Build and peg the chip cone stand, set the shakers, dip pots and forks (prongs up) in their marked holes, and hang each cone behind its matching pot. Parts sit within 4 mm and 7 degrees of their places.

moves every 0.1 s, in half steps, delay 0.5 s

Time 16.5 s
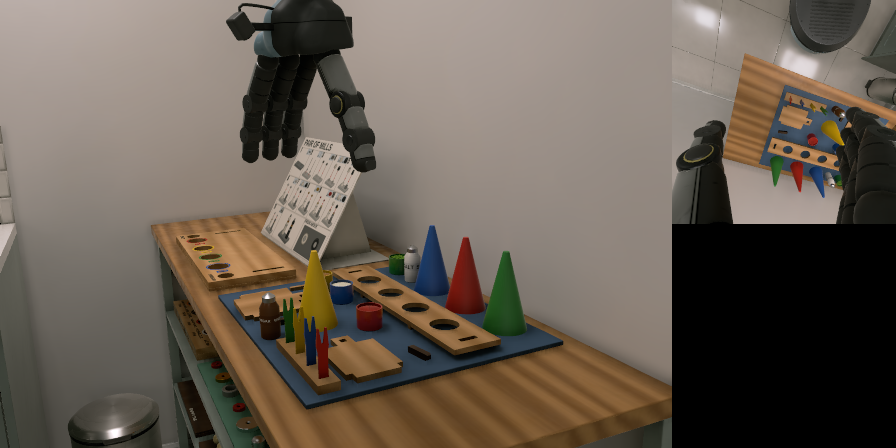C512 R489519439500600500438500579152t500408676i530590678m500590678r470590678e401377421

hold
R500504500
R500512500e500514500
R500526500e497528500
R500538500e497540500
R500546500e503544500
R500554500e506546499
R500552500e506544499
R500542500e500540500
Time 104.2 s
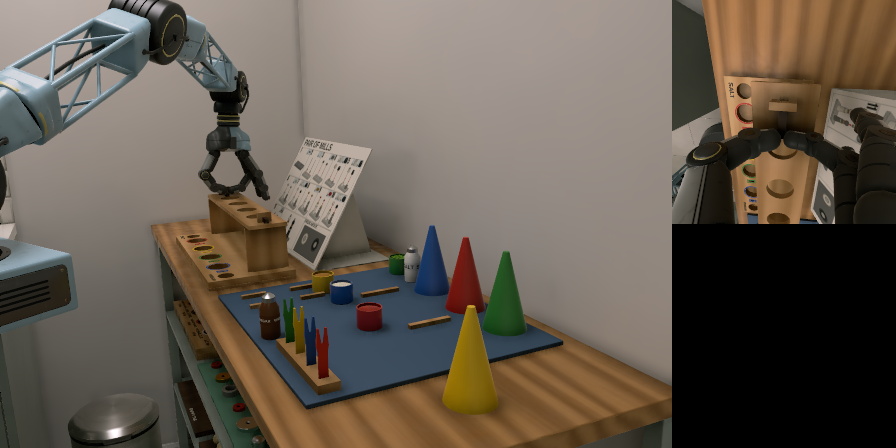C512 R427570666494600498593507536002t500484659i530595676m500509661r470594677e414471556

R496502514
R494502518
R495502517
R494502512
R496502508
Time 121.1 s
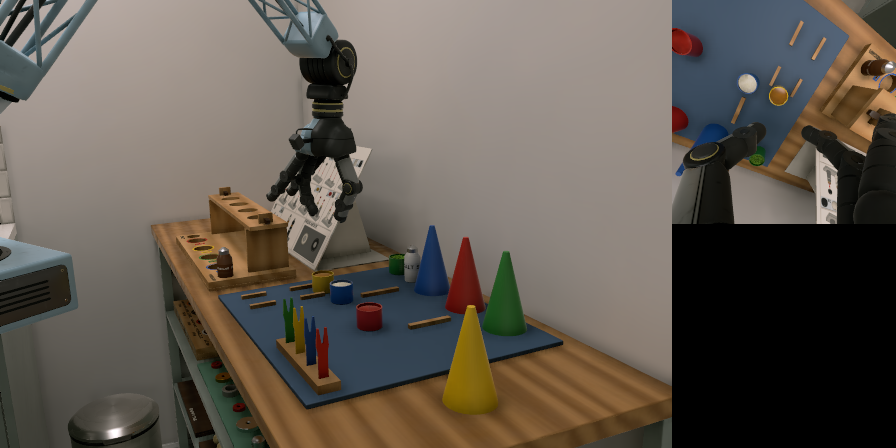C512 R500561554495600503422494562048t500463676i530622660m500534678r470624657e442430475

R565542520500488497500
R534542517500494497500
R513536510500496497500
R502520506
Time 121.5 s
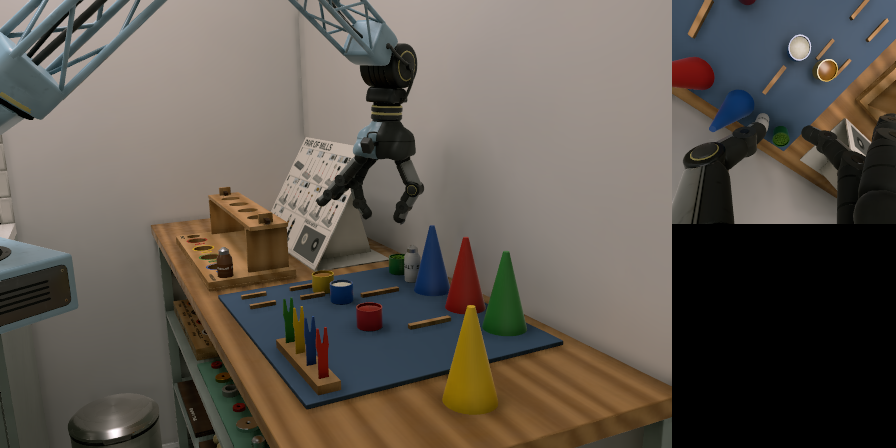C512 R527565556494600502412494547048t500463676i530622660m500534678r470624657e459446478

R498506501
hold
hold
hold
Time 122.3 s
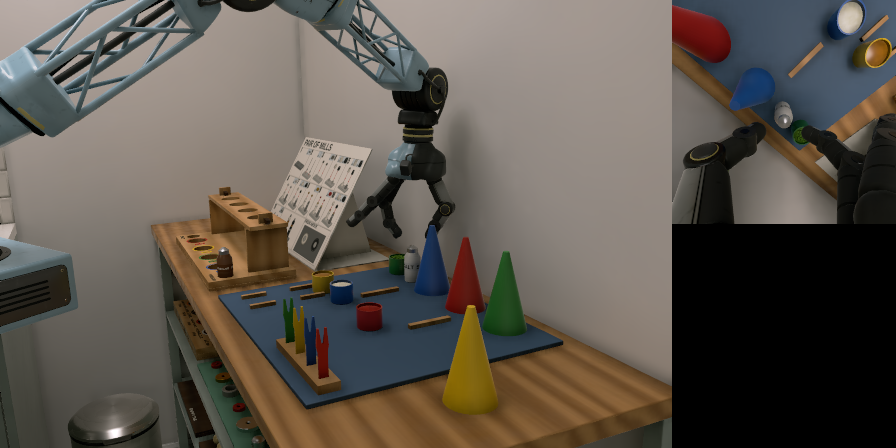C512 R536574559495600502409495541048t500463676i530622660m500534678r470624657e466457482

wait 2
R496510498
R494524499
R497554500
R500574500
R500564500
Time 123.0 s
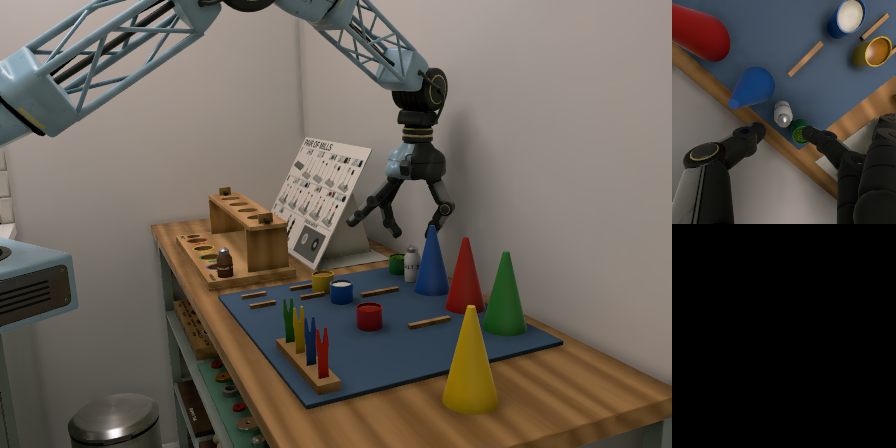C512 R536574560495600502409495541048t500463676i530622660m500534678r470624657e466457482

R500534500
R497512500
hold
hold
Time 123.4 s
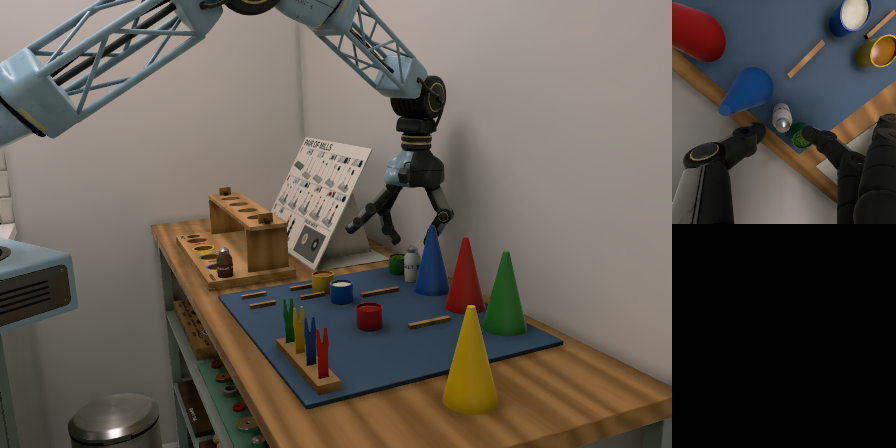C512 R535583560495600502409495541048t500463676i530622660m500534678r470624657e469461484

hold
hold
Rt500502500i500503497m500498500
Rt500506500m500495500
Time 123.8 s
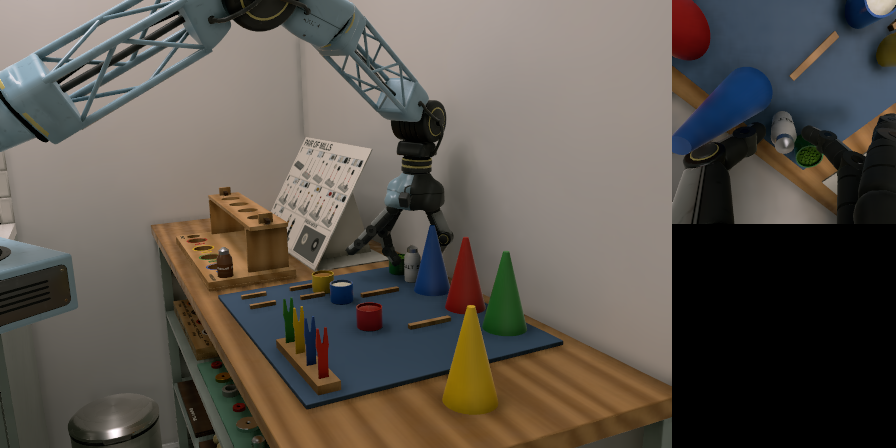C512 R535590560495600502409495541048t500463676i530622660m500534678r470624657e470464484

Rt500509500m500491500
Rt500511500m500489500
Rt500503499i500503497m500496499
Rt500507498i500501499m500491497r500497502
Rt500510497i500497502m500485495r500494505
Rt500512496i500494505m500483494r500493506
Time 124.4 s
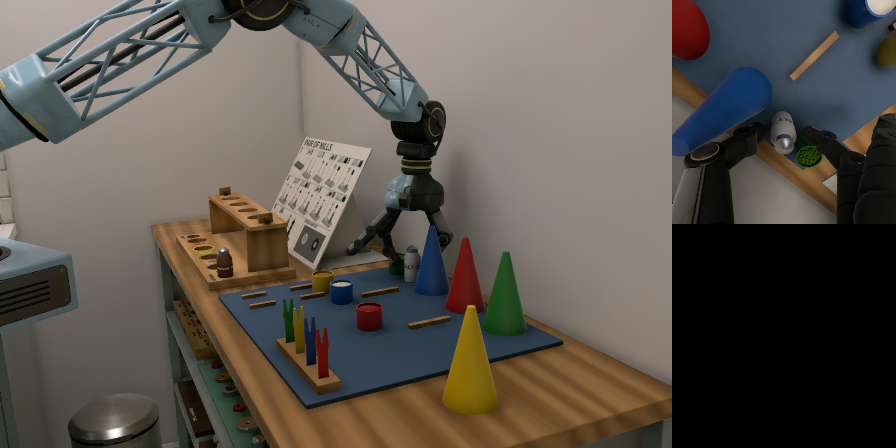C512 R535590560495600502409495541045t500465676i530621660m500533678r470624657e470463484

R500496500i500493505r500492506
R500472500i500495503m500484495r500492506
R500442500t500511497i500496503r500492506e487476487
R499408498i500493504r500492505e479462483
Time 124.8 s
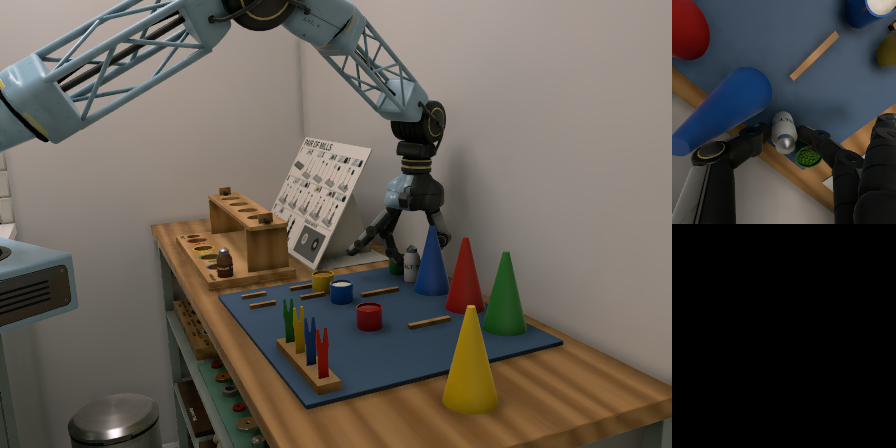C512 R535590560495600502409495541030t500472676i530620661m500525678r470624658e470463484

R499384498i500493504r500492505e472450484
R492370499i500496502r500492505e463442486
R477372500500504500500i500495502r500492505e458440485
R439402510498508501500i500495503
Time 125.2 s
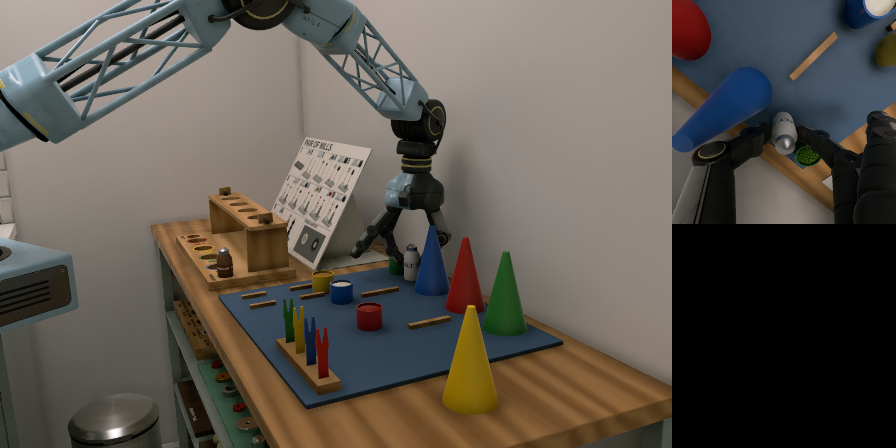C512 R535586560495600502409495541027t500474675i530610668m500524677r470613666e468461483

R399436527498510501500i500494503r500497501
R376466547498512501500i500495502r500499500
R374480556498512501500
R378490565500514500500i500497501r500497501
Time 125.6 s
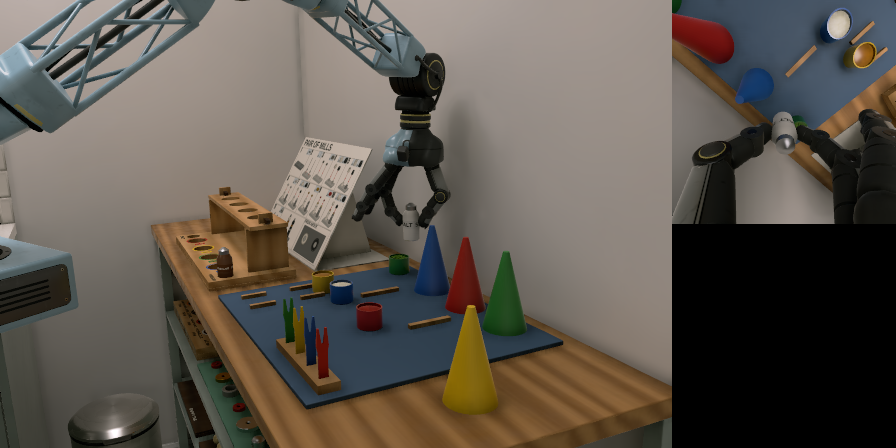C512 R534561559496600502409495541027t500474675i530604672m500524677r470604672e460448479

R382492570501516502500
R382494573500516503500
R384496576500518503500r500498501
R385498578500518500500
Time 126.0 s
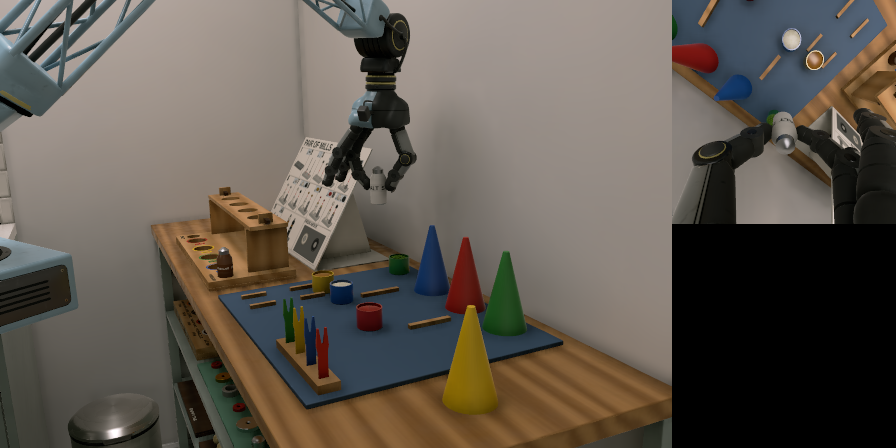C512 R513548566496600502413496548027t500474675i530597675m500524677r470599675e447435481

R387498579500518500500
R389500582501518502500
R393502584501518502500e472502548
R393504584501520502500
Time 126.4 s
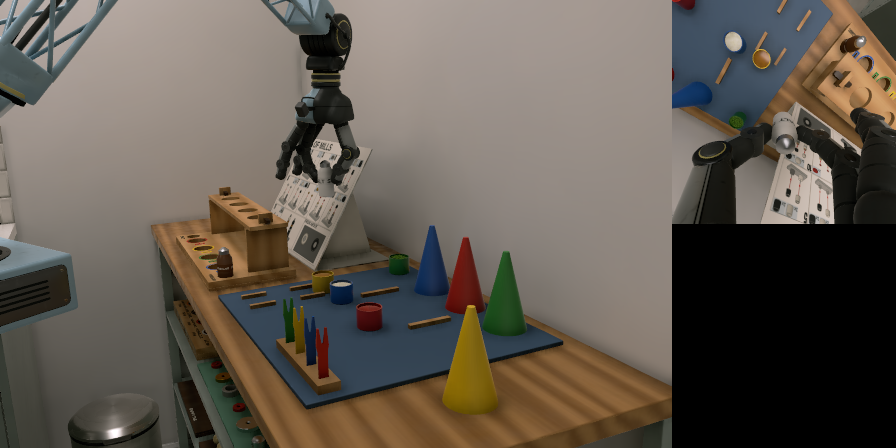C512 R490547579496600503418495557027t500474675i530595676m500524677r470596676e438430487

R393504587501520502500
R394506589501518502500
R397508592500518500500
R399510592502518499500
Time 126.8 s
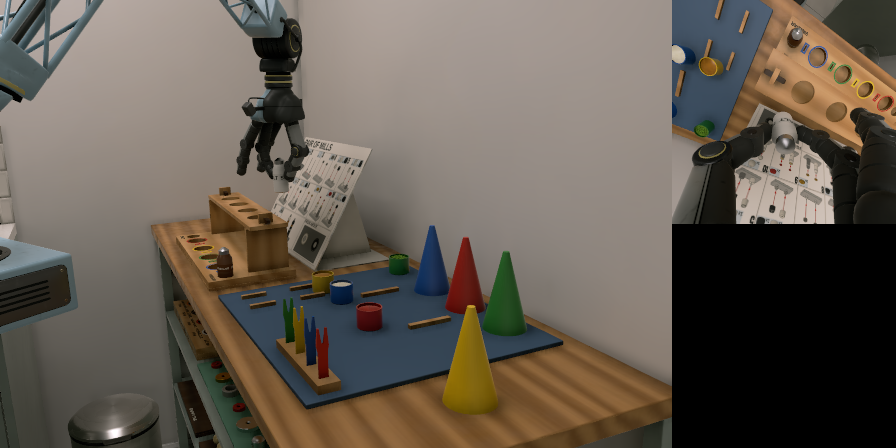C512 R463547599497600503428495570027t500474675i530595676m500524677r470595676e427427500

R401512594503518500500
R405516596501518502500
R410524599501516502500
R414534601502514499500
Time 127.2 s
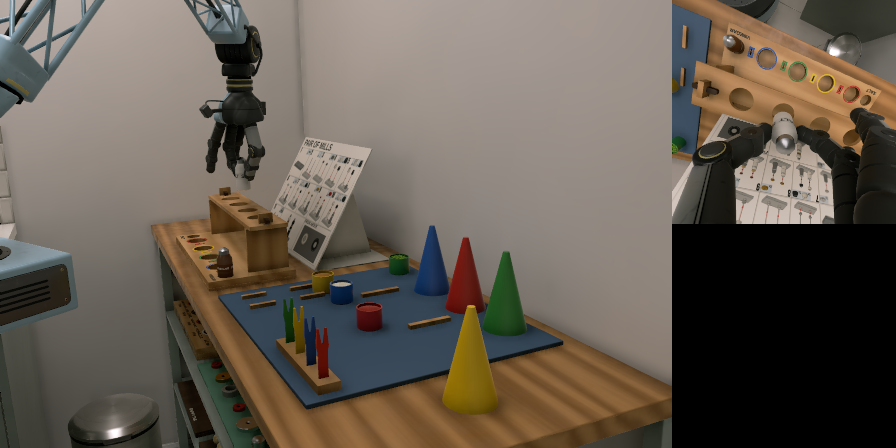C512 R440548618497600504439495579027t500474675i530595676m500524677r470595676e419431514

R423546599502514499500
R443566589503512500500
R464586574503510500500
R485584545503508500500
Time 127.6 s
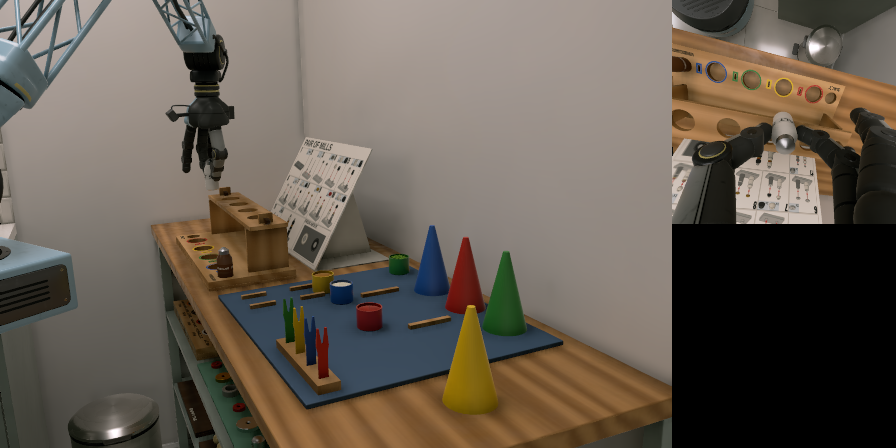C512 R419551639497600504451495587027t500474675i530595676m500524677r470595676e411439532

R496572521503506500500
R504554505503504500500e508526514
R504540502e511518507
R503520500e505508503
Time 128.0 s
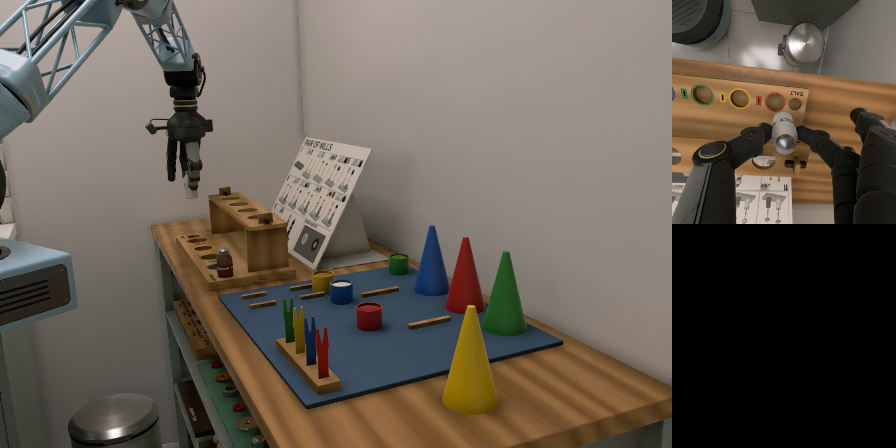C512 R403563659498600504460495592027t500474675i530595676m500524677r470595676e404455550

R502504499502500499500e502500499
hold
hold
hold
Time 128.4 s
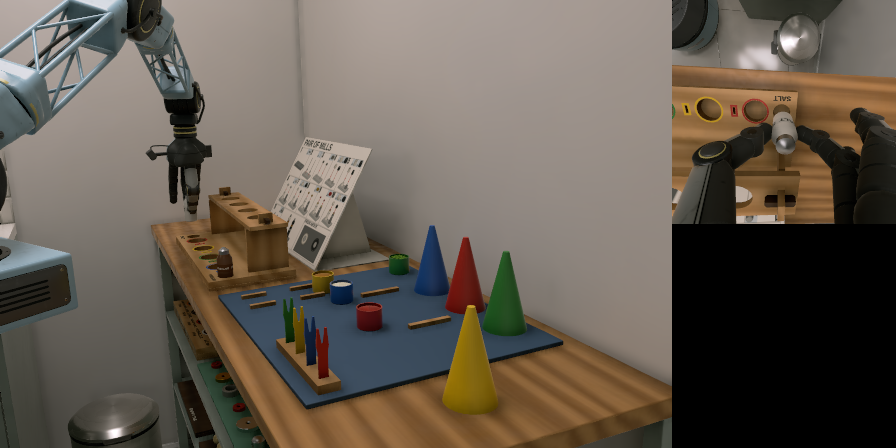C512 R402578664498600505464494593027t500474675i530595676m500524677r470595676e405462554

hold
R502500499
hold
hold
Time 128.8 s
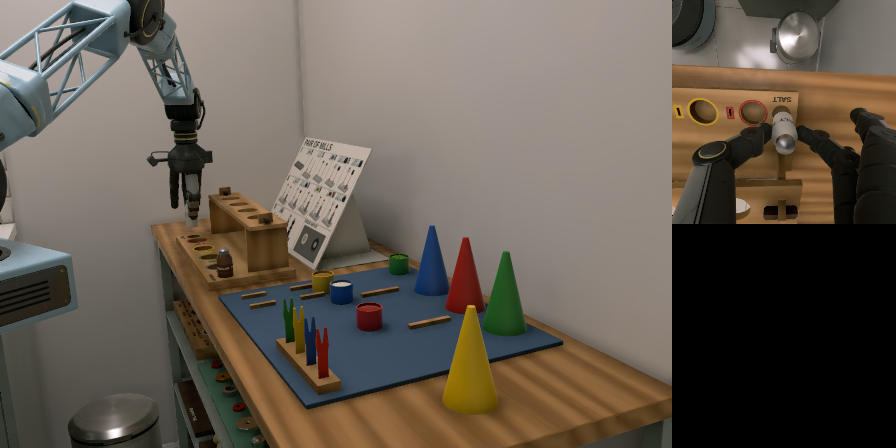C512 R402579664498600506464494593027t500474675i530595676m500524677r470595676e405462554

hold
R500518497
R500536497497500500500
R500534497
R500518500
R500510500
R500512500
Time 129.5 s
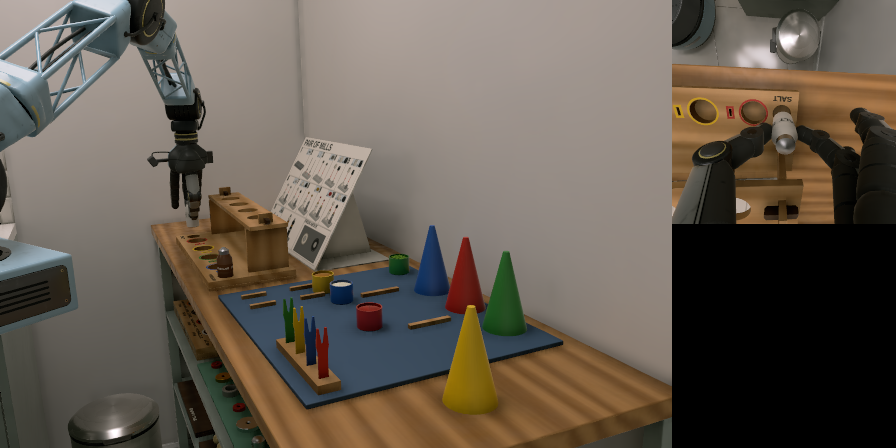C512 R402581664498600506464494593027t500474675i530595676m500524677r470595676e405463554

R500520500
R500520497
R502514499
hold
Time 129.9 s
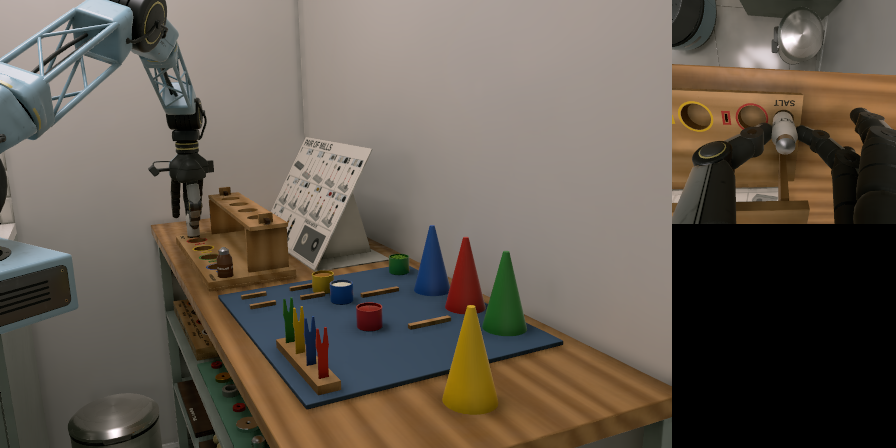C512 R402586663498600505464495593027t500474675i530595676m500524677r470595676e405466556

hold
R500500500t500508497m500487496
Rt500503499m500496499
Rt500499500m500501500
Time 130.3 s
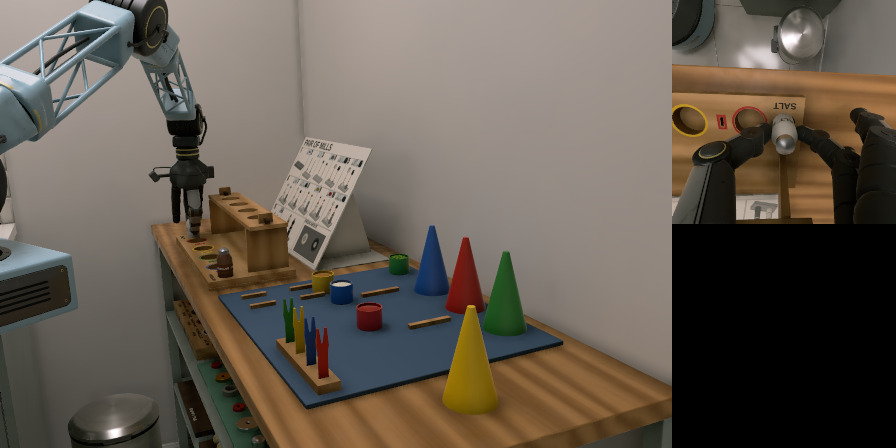C512 R402590663498600505464495593027t500474675i530595676m500524677r470595676e405467557

hold
Rt500499500
Rt500499500m500501500
Rt500497500m500503500
Rt500494500i500510495m500506500r500510495
R500498500t500494500i500517491m500505500r500517491
Rt500496500i500517490r500520488
R500494500i500516489r500516489
R500474500t500496500i500514490m500504500r500513490
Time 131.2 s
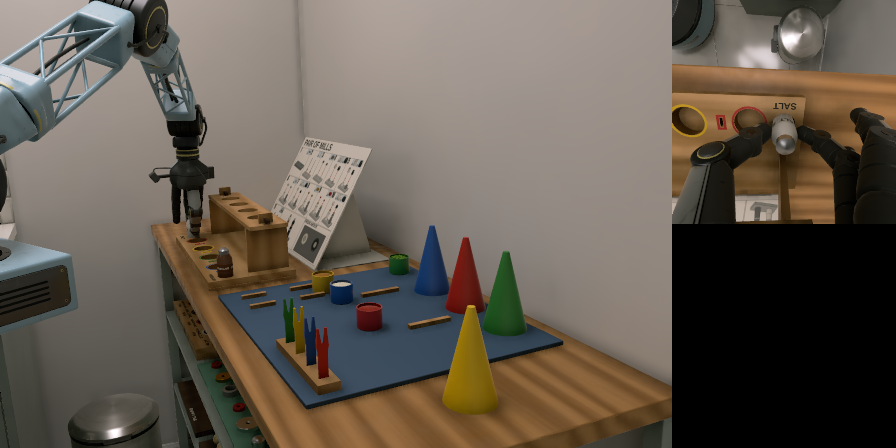C512 R402590663498600505464495593033t500471676i530595676m500527678r470595676e405467557

R502446496t500493500i500511492m500507500r500509492
R510414487500496500500i500506495r500506495
R519396472500492500500i500502498
R539402446500488500500i500502498
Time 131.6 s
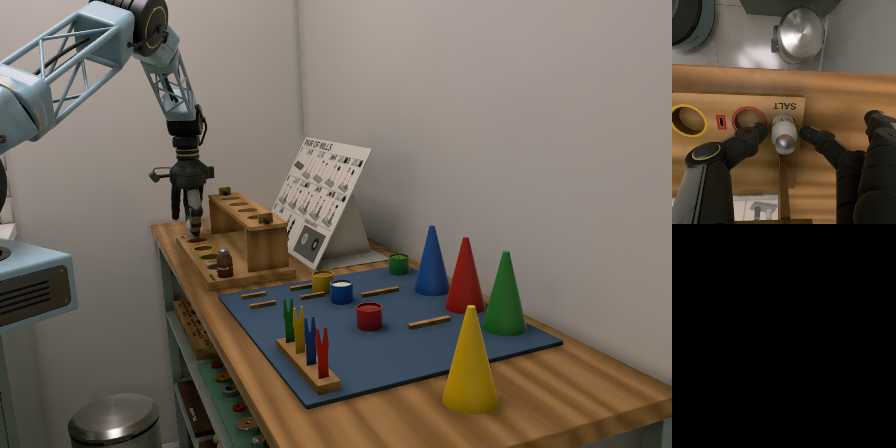C512 R402589664498600505464495593043t500466676i530613666m500532678r470614665e405467557

R559418420500484500500i500504496
R571436406498482501500
R575450398498480501500
R577464394498478501500
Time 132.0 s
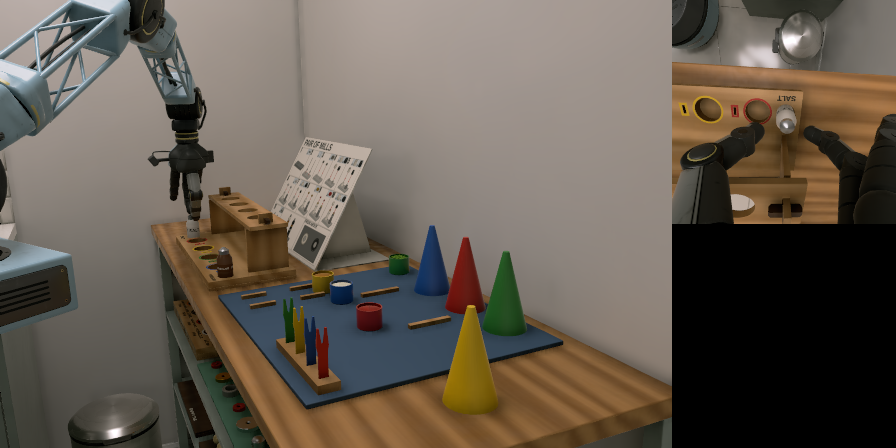C512 R404573661498600505461495592055t500460676i530622660m500538678r470624657e405458551

R578472392498478501500i500503497e543452412
R581478393497476500500e541458417
R583482392497474500500i500503497
R580486391497474500500
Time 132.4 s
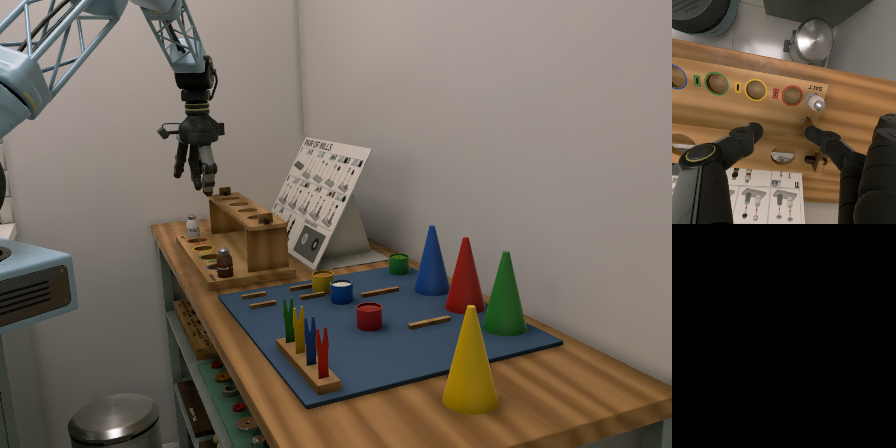C512 R418558642498600505450494586056t500459676i530622659m500539678r470624657e413441533

R580492391498474501500
R580496391498472501500
R580498391497472500500i500503497
R580502391497474500500
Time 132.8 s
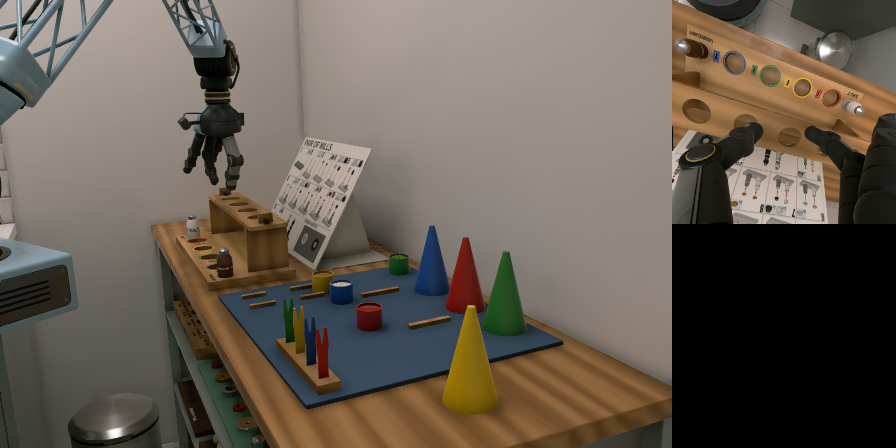C512 R435553619497600505435495576056t500459676i530621660m500539678r470624657e421431514

R581506393497474500500
R581510393498474501500i500503497
R580512391498474501500
R578516392499476498500i500503497
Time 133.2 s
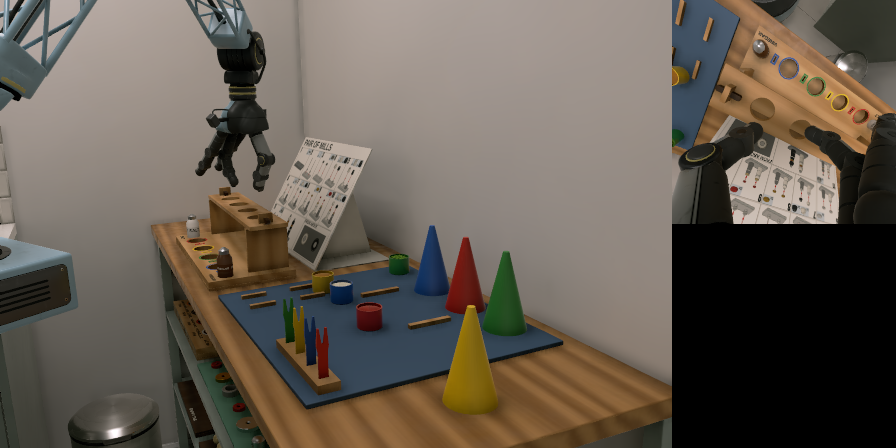C512 R452552595496600504420495560056t500459676i530621661m500539678r470624657e426425496

R579522394499476498500i500503497e529506439
R578530395497478500500i500503497
R578538395498480501500i500503497
R571548403500482500500i500503497
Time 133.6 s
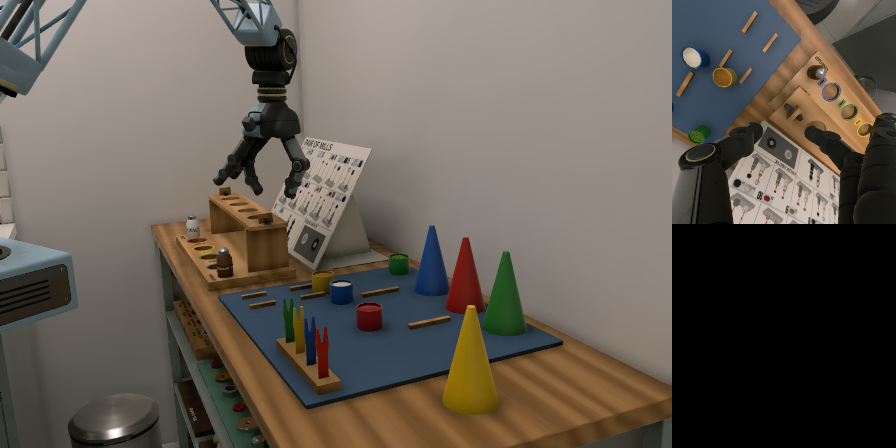C512 R470553572495600503410495543056t500459676i530619662m500539678r470624657e430422481

R565556411499484498500i500504496
R551560432499488498500
R534558456499492498500i500506495
R517550476499494498500
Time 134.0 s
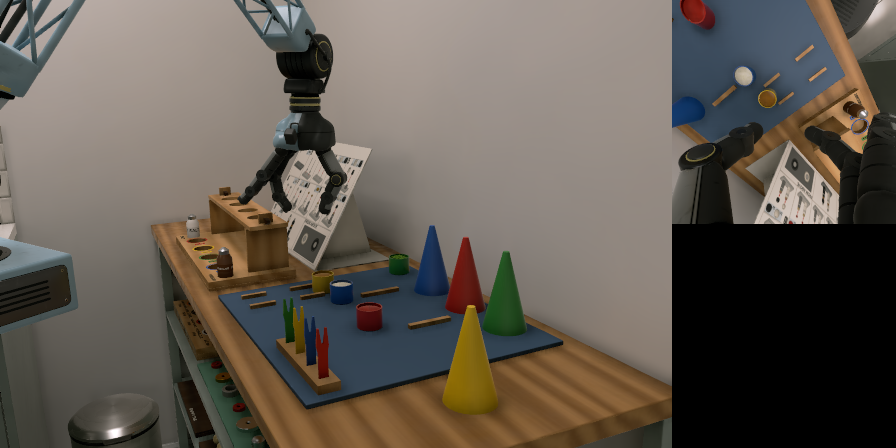C512 R486560549495600501404495527056t500459676i530617664m500539678r470624657e437424469

R507538489
R502520496i500505496
Ri500505496
Ri500505496
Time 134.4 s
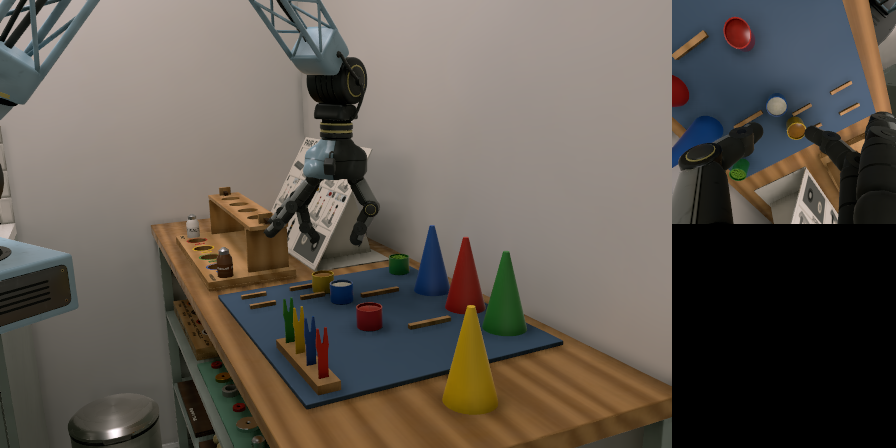C512 R498572534495600501402495518056t500459676i530616665m500539678r470624657e445430462

Ri500504496
R498506501i500503497
R497536502
R495566504
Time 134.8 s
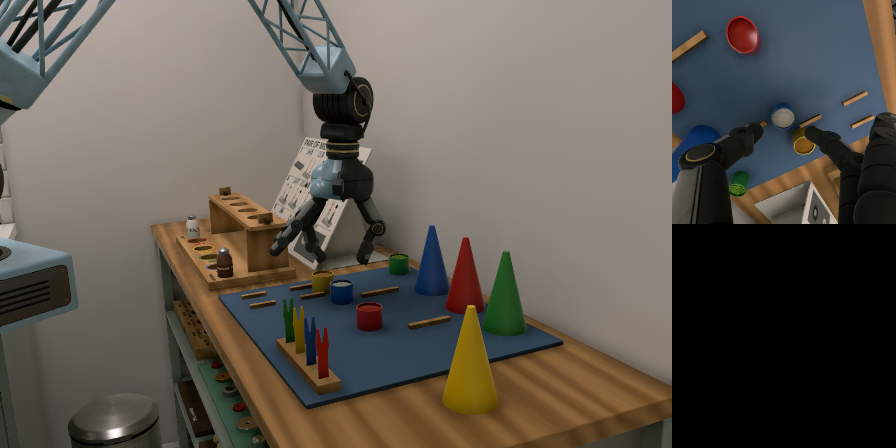C512 R499577532496600500401496516056t500459676i530620661m500539678r470624657e448432462

R497562502502498499500
R499538498
R497522500
R500522503500500500500
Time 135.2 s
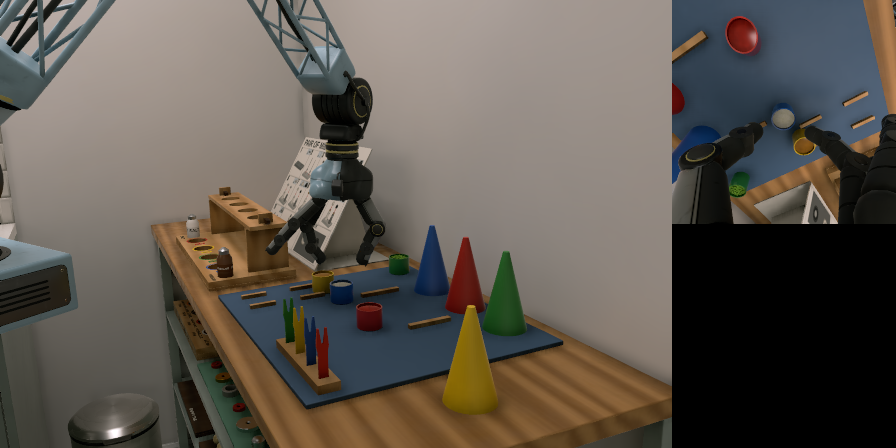C512 R498580532496600500401496516056t500459676i530624657m500539678r470624657e449434463

R501514502
hold
hold
hold
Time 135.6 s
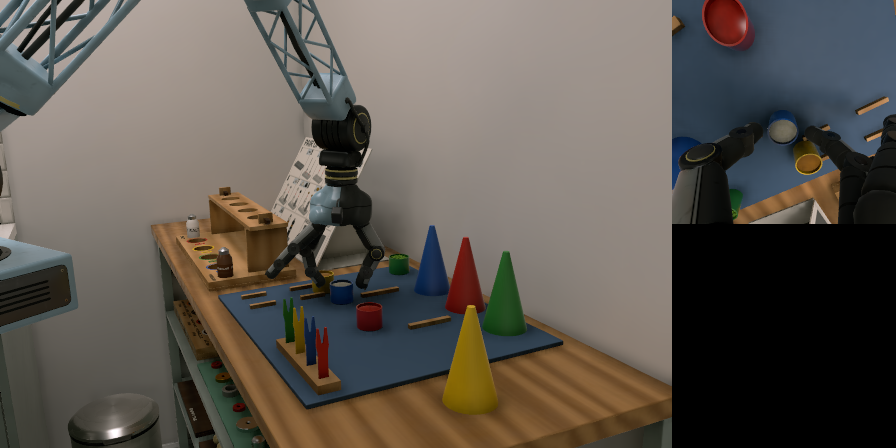C512 R498590532496600501401496515056t500459676i530624657m500539678r470624657e454438466

Rt500501500m500499500
Rt500505500m500495500
Rt500508500m500492500
Rt500506500m500494500
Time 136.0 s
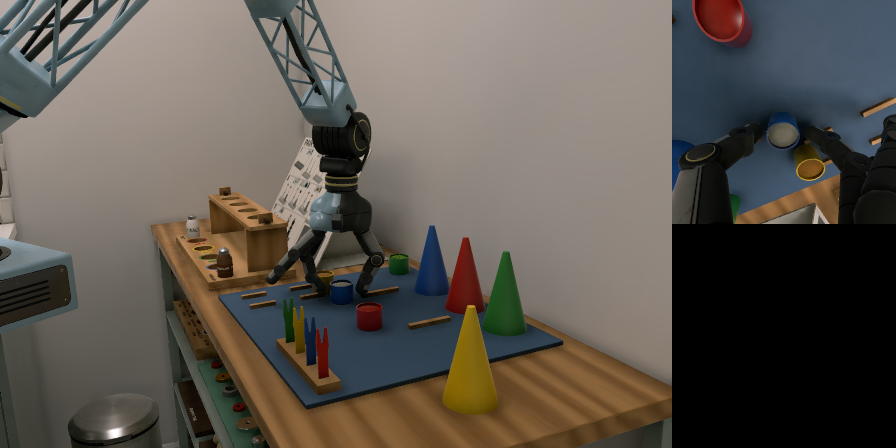C512 R498592533496600501401496515056t500459676i530624657m500539678r470624657e455439466

Ri500499501m500495499r500499501
Rt500506499i500493506m500491498r500494505
Rt500509498m500487497r500493506
Ri500492506r500492506
R500496500t500509498i500492506m500488497r500492506
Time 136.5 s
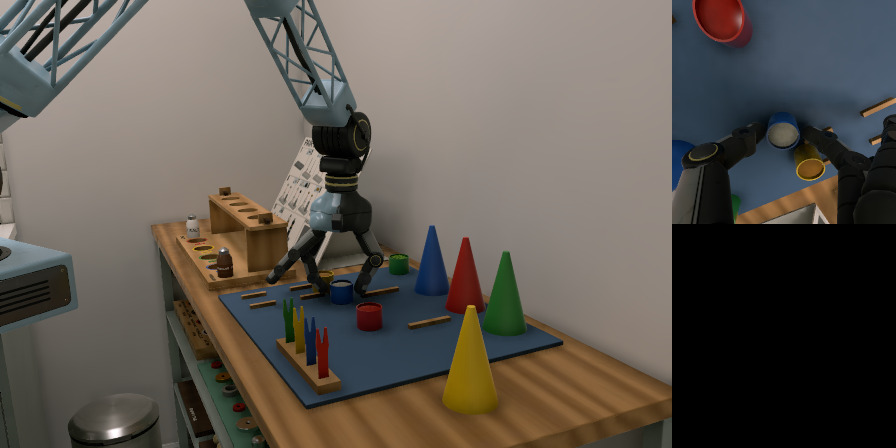C512 R498592532496600501401496515044t500465676i530624657m500533678r470624657e455439466

R499474498i500492506r500492506
R498448497500502500500i500492505r500492505
R488416494503506500500i500492505r500492505
R472400497503510500500i500492505r500492505
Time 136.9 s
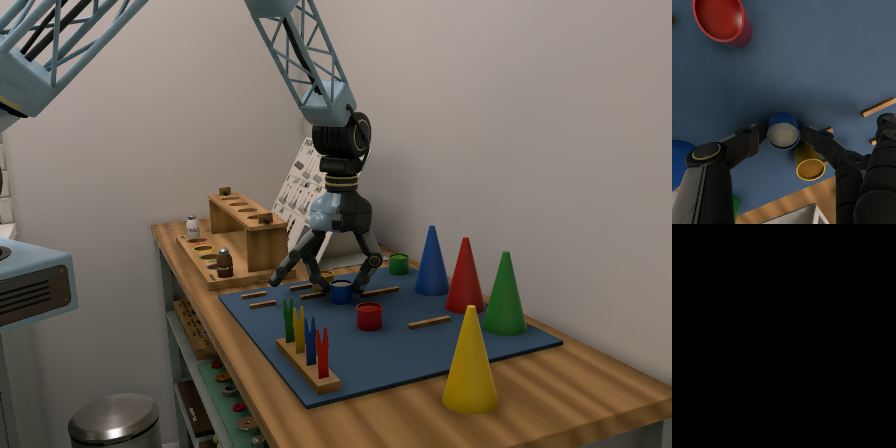C512 R498592532496600501401496515039t500467675i530618663m500529677r470618663e455439466

R442402500503514500500i500492505r500492505
R412416511504516499500i500492505r500492504
R393440529504518499500
R385462545506520501500
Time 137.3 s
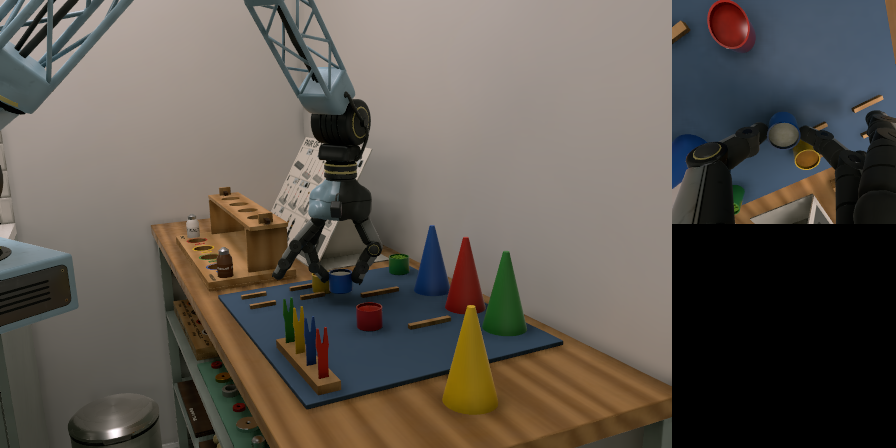C512 R497582532496600502402496517039t500467676i530608669m500529677r470608670e449433463

R386480559506520501500i500499500r500496501
R390488567506522498500
R393494577506522498500
R398498581507522499500i500498500e466490537
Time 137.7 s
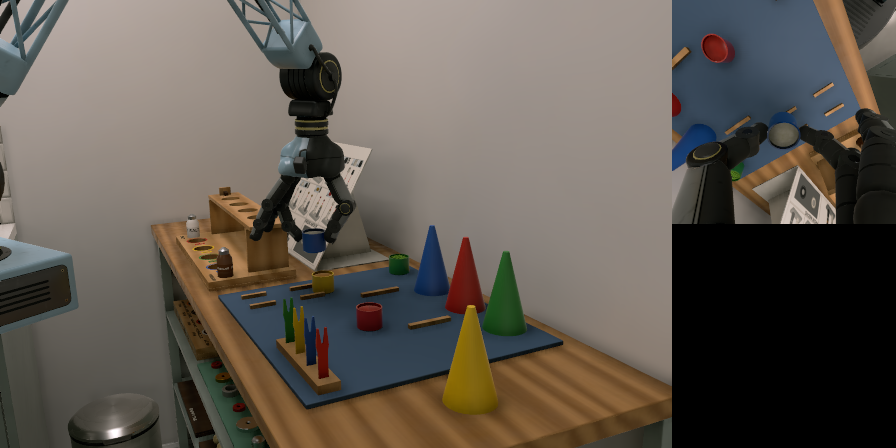C512 R483565533498600505404497527039t500467676i530600674m500529677r470599674e434422460

R412502579506520501500e483498534
R424504575506518498500i500497501e490502539
R429512581506518498500e508510542
R435520589506518498500e533524548
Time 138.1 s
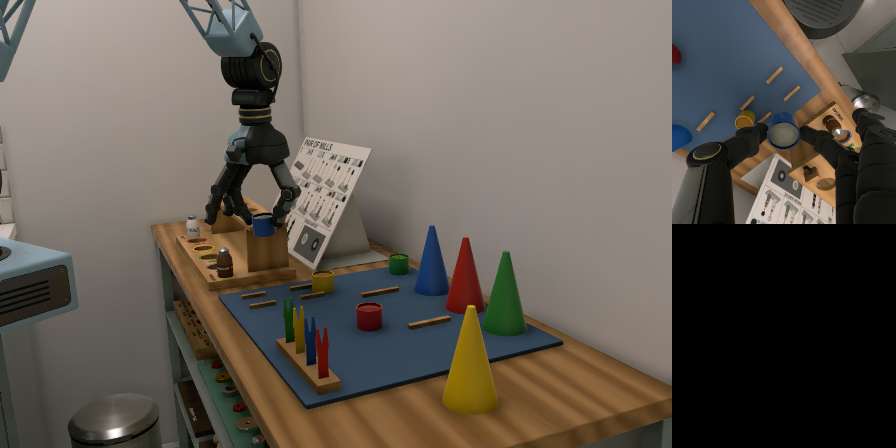C512 R456561549501600510410497544039t500467676i530598675m500529677r470594676e414412469

R448532592506516498500e552538556
R463550588505516496500e568552566
R477564577503514498500e570560569
R492568552504510499500e547550562
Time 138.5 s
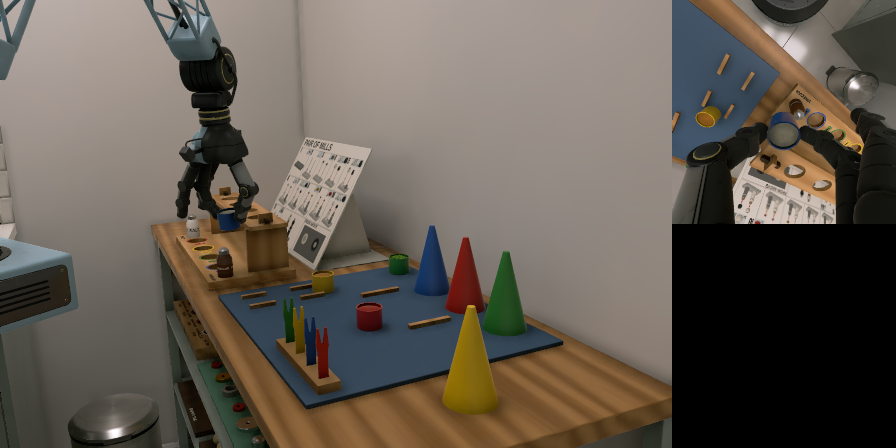C512 R441561564504599513417496555039t500467676i530595676m500529677r470594676e411412475

R503562526504506499500e518532552
R503548508503504498500e497516541
R503534500e492508529
R502516499e496502514
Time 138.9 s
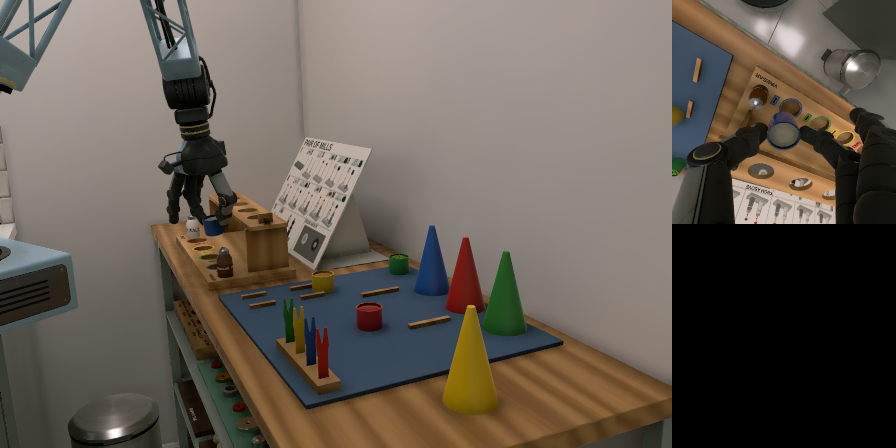C512 R430570583508599514424496565039t500468676i530594676m500529677r470594676e421419488

Re497500502
R502500499
R502500499
hold
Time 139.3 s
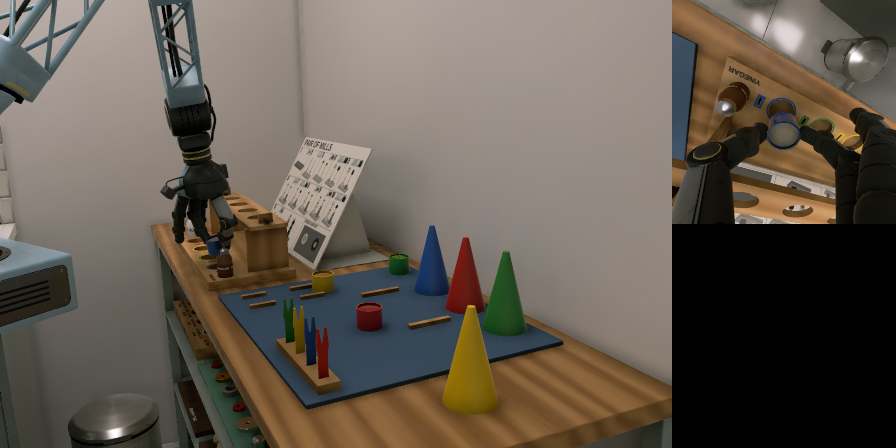C512 R430583588509598515427496569039t500468676i530594676m500529677r470594676e427428501

hold
R500510497
R498526494
R498528494
R498518497
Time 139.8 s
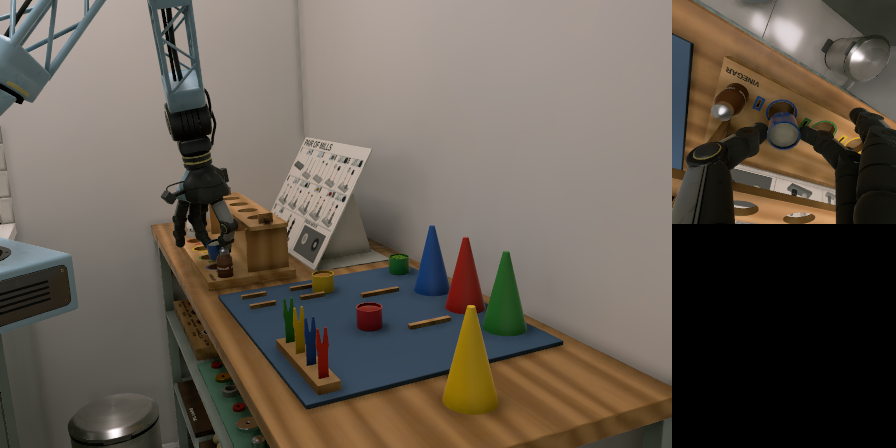C512 R430584588509598516427496569039t500468676i530594676m500529677r470594676e427428501

R496506495501502502500
R495502494500502503500
R498502497492500506500
R502504503487500513500
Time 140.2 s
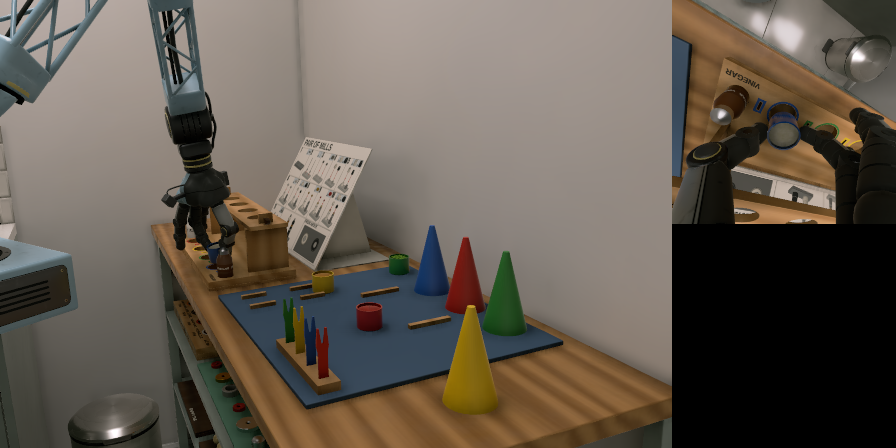C512 R430587587509598516427496569039t500468676i530594676m500529677r470594676e427429504

R508508507484500515500
R508512507486500514500
R505512506490500510500
R504510505
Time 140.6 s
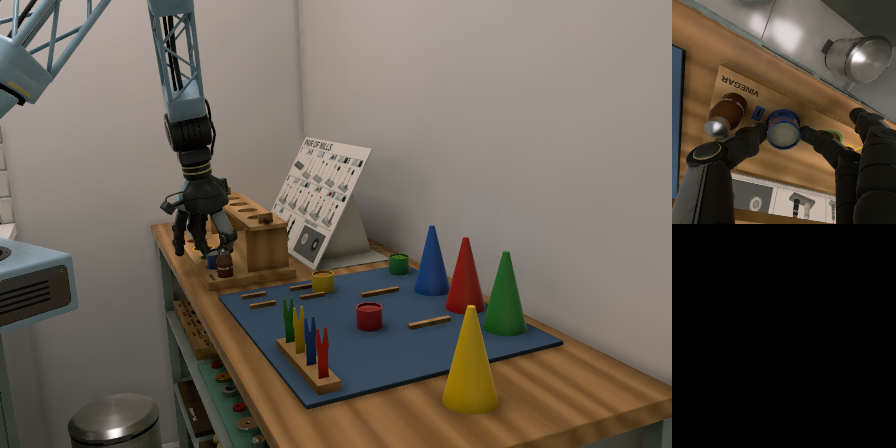C512 R429589586508599515428495569039t500468675i530594676m500529677r470594676e429431504

R503506500
R500502500
hold
hold
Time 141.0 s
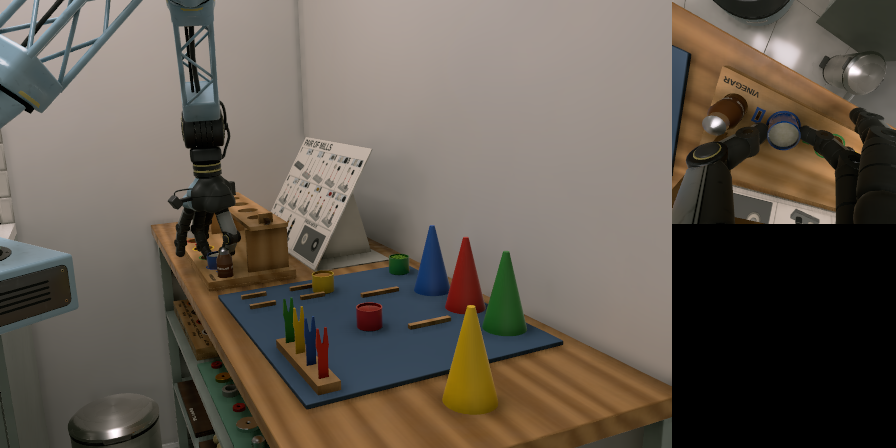C512 R430591588498600505428496570039t500468676i530594676m500529677r470594676e439439505

Rt500505499m500492498
R500500500t500501500m500498500
Rt500499500m500501500
hold
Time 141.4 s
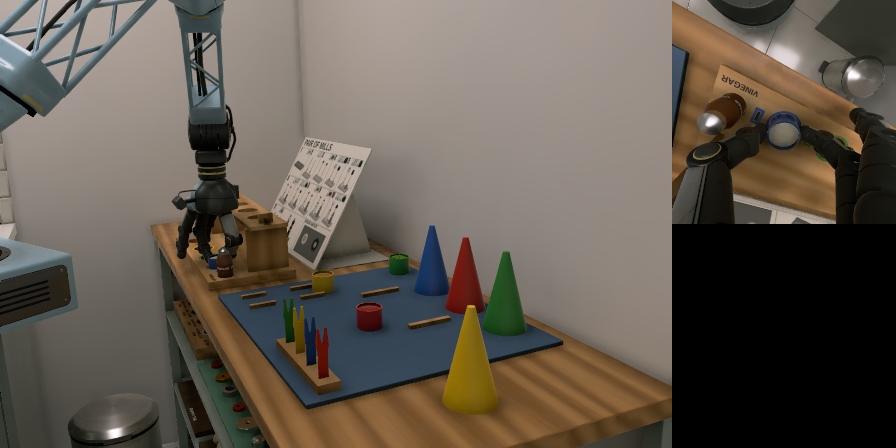C512 R430592588497600503428496569039t500468675i530594676m500529677r470594676e440440505

Rt500499500
Rt500498500m500500499
Rt500495500i500504498m500503500r500504498
Rt500494500m500504500
Rm500503500
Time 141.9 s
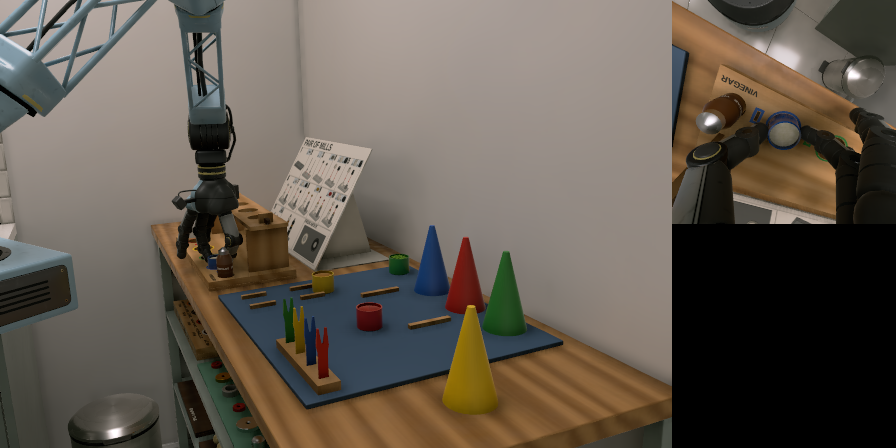C512 R430592588497600504428496569041t500467676i530594676m500532678r470594676e440439505

R500496500t500496500m500501500
R502474499t500494500i500511494m500503500r500511495
R501446494t500497500i500515491r500518490
R498414484500494500500i500516490r500516490
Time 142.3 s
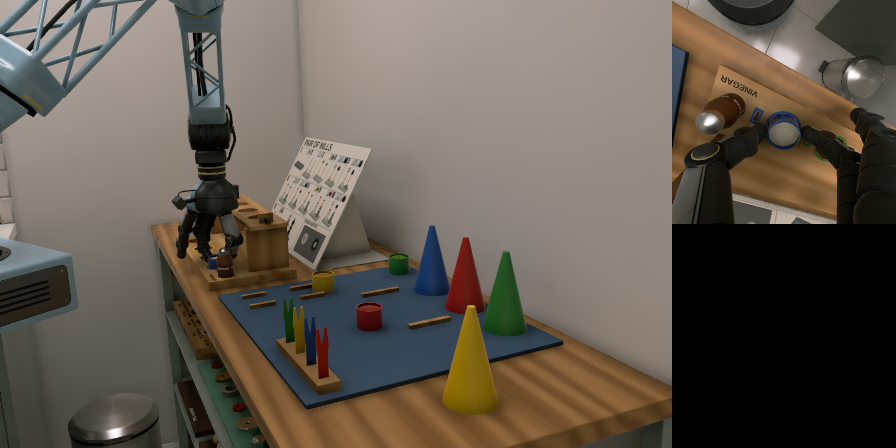C512 R430592588497600504428495569047t500464675i530597675m500534678r470597675e440439505

R496398470500488500500i500513491r500515489e480450426
R511412443498484501500i500510493m500501500r500511492e480450414
R526436421498480501500i500507495r500508494e460444420
R547456412498478501500i500506496r500504497e442444433
